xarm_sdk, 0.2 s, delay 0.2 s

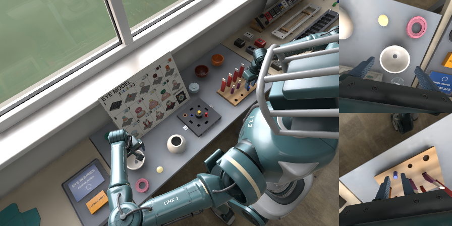R 332 -314 57, 0 0 -100, 24 97 0, 30. L 412 410 90, 0 0 -100, -2 100 0, 110. Base. Camera 15 417 970, 45 -27 -85, -63 -77 -9
right.set_servo_cartesian([331.8, -313.8, 57.3, 179.8, -0.2, 165.9])
right.set_gripper_position(229)
left.set_servo_cartesian([412.2, 410.4, 89.8, -180.0, 0.1, -178.9])
left.set_gripper_position(850)
base.move(0.0, 0.0, 0.0)

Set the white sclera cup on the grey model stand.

right.set_servo_cartesian([331.8, -314.1, 41.6, 179.8, -0.2, 165.4])
left.set_servo_cartesian([411.9, 410.2, 89.8, -180.0, 0.1, -178.9])
base.move(0.0, 0.1, 0.0)
